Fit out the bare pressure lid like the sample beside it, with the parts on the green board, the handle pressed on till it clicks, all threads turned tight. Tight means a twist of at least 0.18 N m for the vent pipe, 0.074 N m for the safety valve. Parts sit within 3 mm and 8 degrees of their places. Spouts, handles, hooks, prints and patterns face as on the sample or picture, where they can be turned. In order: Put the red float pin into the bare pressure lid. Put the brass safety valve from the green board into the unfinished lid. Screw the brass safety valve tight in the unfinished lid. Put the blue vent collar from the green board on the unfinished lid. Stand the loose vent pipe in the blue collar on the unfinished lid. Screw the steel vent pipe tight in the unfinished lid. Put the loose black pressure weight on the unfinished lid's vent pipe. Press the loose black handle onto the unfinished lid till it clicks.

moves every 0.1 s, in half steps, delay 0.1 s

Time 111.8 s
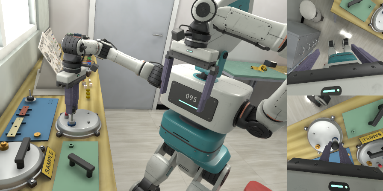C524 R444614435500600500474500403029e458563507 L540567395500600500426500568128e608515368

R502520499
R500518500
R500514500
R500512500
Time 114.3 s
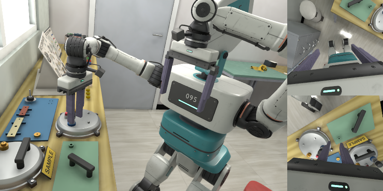C524 R454610412500600500463500407037e458556488 L540567395500600500426500568128e608515368

R543536408498514501500e514496415
R540536411498514501500e519496417
R536538417498512501500
R530536430498510501500
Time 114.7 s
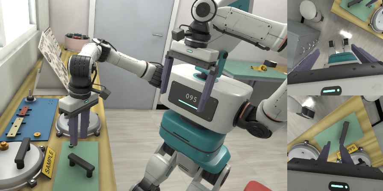C524 R463618393500600501454501411037e460555469 L540566395500600500426500568128e608515368

R524532447498508501500
R515526466
R508520482500502500500
R502510495
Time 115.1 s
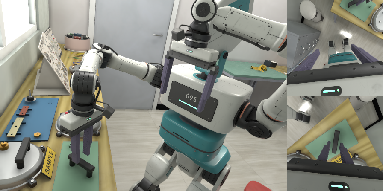C524 R468625382500600500449500414037e464558458 L540567395500600500426500568128e608515368

R502504499
hold
hold
R498514501
R499530503498498501500
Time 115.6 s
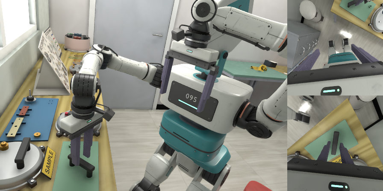C524 R468626382500600501449500414037e464559457 L540567395500600500426500568128e608515368

R501536502
R500528500
R500516500
R500506500
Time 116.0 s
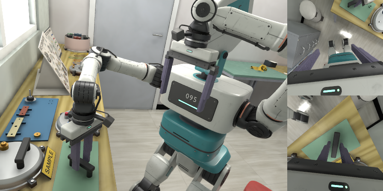C524 R468632382500600500450500413037e463561457 L540567395500600500426500568128e608515368

hold
R500500500500500500463
hold
hold
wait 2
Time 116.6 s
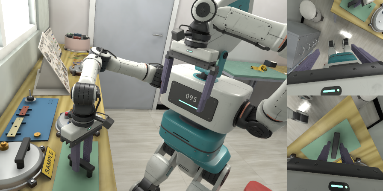C524 R468633382500600500450500413030e463562457 L540567395500600500426500568128e608515368

hold
hold
hold
R499492513500486500500
R495484526500472500500
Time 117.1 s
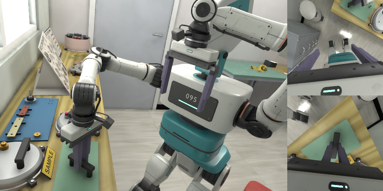C524 R468633383500600500451500413020e463562457 L540567395500600500426500568128e608515368

R494482535500464500500
R495484536502462499500
R494486539502462499500
R494488539500462500500
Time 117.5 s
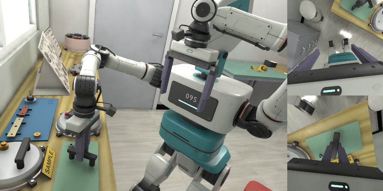C524 R467629390500600500476500403020e460561464 L540567395500600500426500568128e608515368

R494488539500462500500
R494488539502464499500
R494488539502464499500
R495490541500462500500
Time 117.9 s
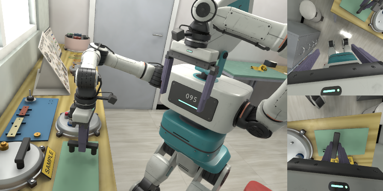C524 R465627399500600500504500400020e458561472 L540567395500600500426500568128e608515368

R495490541500462500500
R494490539502462499500
R494488539502462499500
R494490539499464498500
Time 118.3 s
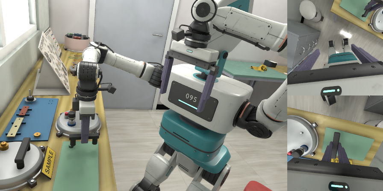C524 R464624407500600500533500406020e456561481 L540567395500600500426500568128e608515368

R495490541500464500500
R495490541502462499500
R494490539502462499500e501496536
R494490539500462500500
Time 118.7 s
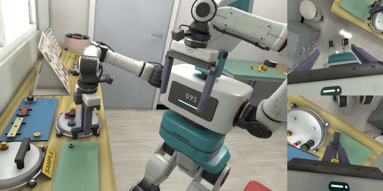C524 R463622416500600500558500418020e456563489 L540567395500600500426500568128e608515368

R494488539500462500500
R494490539502464499500
R494490539502464499500
R494490539500462500500
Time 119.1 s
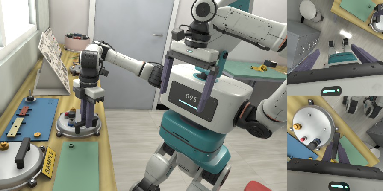C524 R462620425500600500578500438020e456563498 L540567395500600500426500568128e608515368

R494490539500462500500
R494490539500462500500
R494490539500462500500
R495492541502462499500
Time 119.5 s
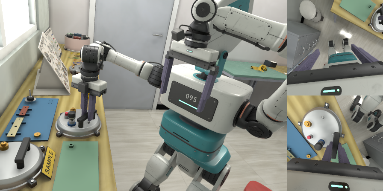C524 R460618433500600500593500463020e457565506 L540567395500600500426500568128e608515368

R493492542502464499500
R494494539500464500500
R495496541500462500500
R495500541500462500500
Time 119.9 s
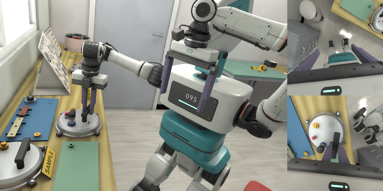C524 R459616442500600500600500490020e459568514 L540567395500600500426500568128e608515368

R494506539502462499500
R493512537502464499500
R495518526500472500500
R499520513500480500500
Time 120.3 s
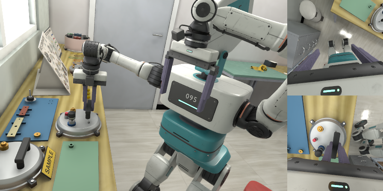C524 R458618450500600500598500518020e461571521 L540567395500600500426500568128e608515368

hold
R500504500
R500500500500500500500
R500500500
hold
R499504498
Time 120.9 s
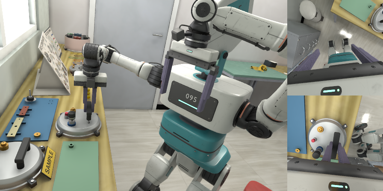C524 R458620451500600500597500524020e462573523 L540567395500600500426500568128e608515368

R499510498
R500514500
R501516502
R500516500
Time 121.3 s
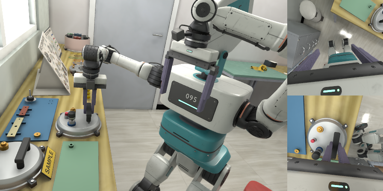C524 R458622451500600500597500524020e462573523 L540567395500600500426500568128e608515368

R500512500
R500506500
hold
hold
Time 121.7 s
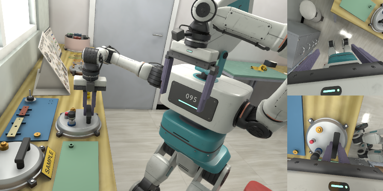C524 R458625451500600500597500524020e462574524 L540567395500600500426500568128e608515368

R500506500
R500514500
R500520500
R500528500
R500530500
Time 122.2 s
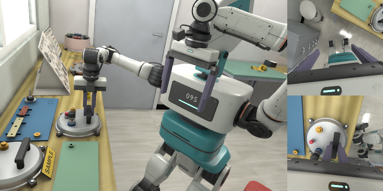C524 R458625451500600500597500524020e462574524 L540566395500600500426500568128e608515368

R500534500
R500536500
R500538500
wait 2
R500526500
R500516500
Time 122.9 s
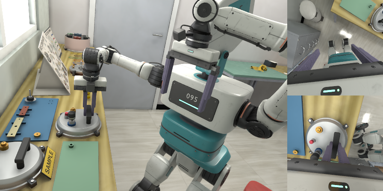C524 R458625451500600500597500524020e462574524 L540567395500600500426500568128e608515368

R500508500500498500500
R500500500e503490501
R499498498e501492502
hold
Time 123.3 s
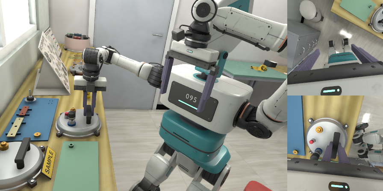C524 R458625451500600500597500524020e463573524 L540567395500600500426500567128e608515368

R499496498
hold
hold
R500496500500500500513
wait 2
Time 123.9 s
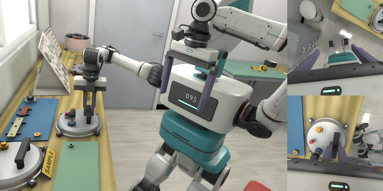C524 R458625451500600500597500524020e463573524 L540566395500600500426500568128e608515368

hold
hold
R500502500
hold
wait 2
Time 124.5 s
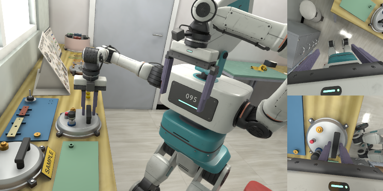C524 R458624451500600500597500524033e463573524 L540566395500600500426500568128e608515368

hold
R500502500
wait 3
R500488500
R500474500
